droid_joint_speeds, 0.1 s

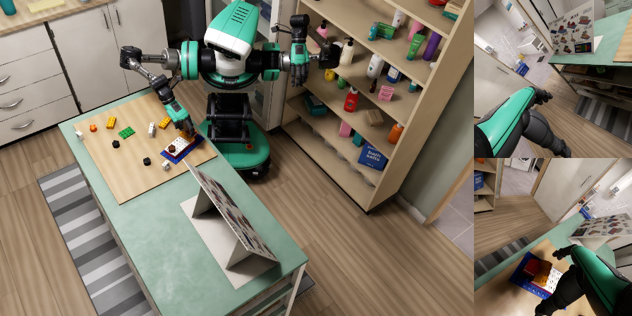R joints -23 117 66 101 120 -68 -13, 556 -197 102, -1 -4 -100, 66 75 -3, 96, tips 15 -12 123, 23 105 125, 6 107 126, -10 40 66, -21 39 60. L joints 156 61 -70 104 99 -115 45, 424 281 276, 1 0 -100, -100 0 -1, 96, tips 15 12 123, 21 -106 124, 4 -106 125, -13 -107 122, -28 -104 102. Torso joints 75. Base. Camera 1796 -6 1412, -63 3 -78, 2 100 1

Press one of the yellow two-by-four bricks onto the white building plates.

[-0.02, 0.07, 0.00, -0.03, 0.00, 0.02, 0.02, 0.00, 0.000, 0.000, 0.000, 0.000, 0.000, 0.000, 0.000, 0.000, 0.000, 0.000, 0.000, 0.000, 0.000, 0.000, 0.000, -0.04, 0.06, -0.01, -0.01, -0.02, 0.03, -0.06, 0.00, 0.000, 0.000, 0.000, 0.000, 0.000, 0.000, 0.000, 0.000, 0.000, 0.000, 0.000, 0.000, 0.000, 0.000, 0.000, 0.000, -0.047, -0.043, -0.44]
